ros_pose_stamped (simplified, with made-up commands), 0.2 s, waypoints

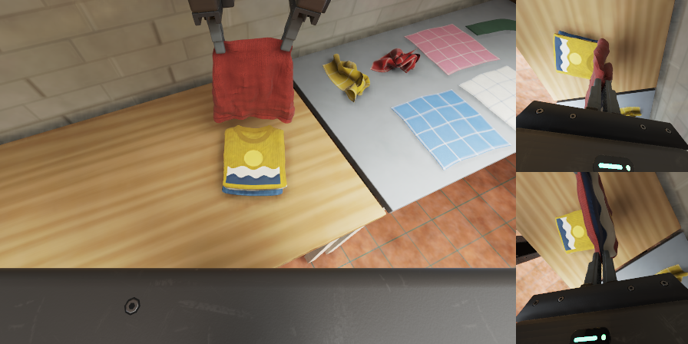R 605 -60 330, 0 25 -97, 100 1 0, 5. L 604 81 325, 1 -9 -100, 100 1 1, 5. Base. Head 0 60. Camera 116 0 638, 50 0 -87, 0 -100 0
right_pose: {position: {x: 0.6052, y: -0.0597, z: 0.3304}, orientation: {x: -0.696, y: -0.707, z: -0.091, w: 0.089}}
right_gripper: {position: 0.0050}
left_pose: {position: {x: 0.6043, y: 0.0805, z: 0.3253}, orientation: {x: 0.705, y: 0.708, z: -0.029, w: 0.033}}
left_gripper: {position: 0.0054}
base: {forward: 0.0000, left: 0.0000, turn_left: 0.000}
head: {pan: 0.000, tilt: 1.052}

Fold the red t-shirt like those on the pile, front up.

right_pose: {position: {x: 0.6065, y: -0.0597, z: 0.3342}, orientation: {x: -0.696, y: -0.707, z: -0.091, w: 0.089}}
right_gripper: {position: 0.0041}
left_pose: {position: {x: 0.6056, y: 0.0815, z: 0.3291}, orientation: {x: 0.704, y: 0.709, z: -0.031, w: 0.032}}
left_gripper: {position: 0.0046}
head: {pan: -0.003, tilt: 1.051}
